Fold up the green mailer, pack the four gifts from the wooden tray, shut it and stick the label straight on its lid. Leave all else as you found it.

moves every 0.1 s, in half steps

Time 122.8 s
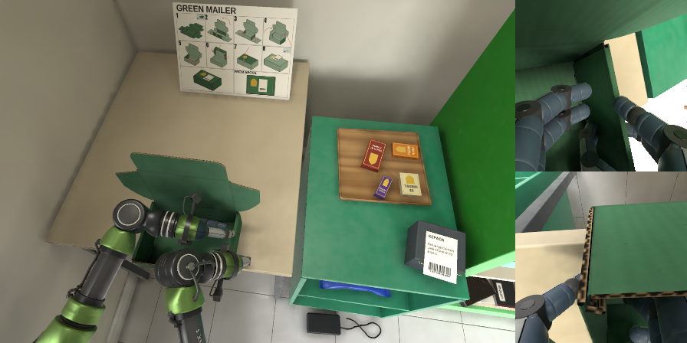C560 R476707301507593536401503512003t500489643i512509643m488508645e475675201 L472694314566574515572445458022t500521646i512482647m488482647e391666233

R498516498498500488500 L498526498
R498518498 L500530498t500497499
R500518498m500479489 L500532498
L500532498t500494499
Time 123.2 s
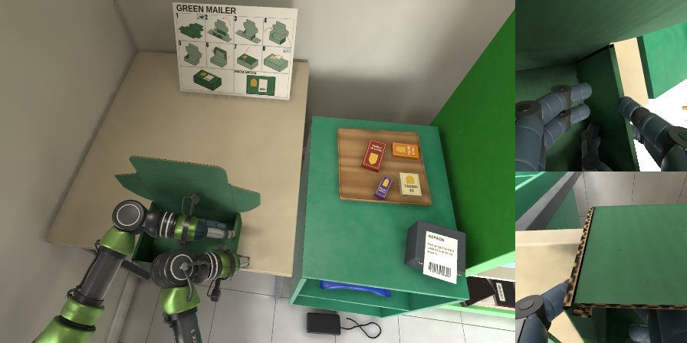C560 R475708301511593536401507512003t500488643i512509642m488507644e474675202 L471695315567572516571444458026t500525646i512482647m488482646e391666233

L501532496t500492499
Rt500524486i500488495m500481491 L501530496499500506500t500489499
L503530495t500487499
Lt500486498
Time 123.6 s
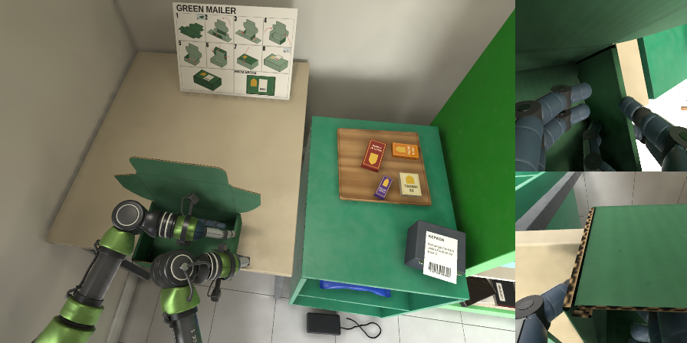C560 R476708301511592536401507512003t500488643i512509643m488508645e475675202 L471695315568572516570443458027t500527647i512482647m488482646e390666233

Lt500484497
Lt500483497
Lt500482497
R500514498t500523488i500486494 L503524495t500493498i500490500m500490500
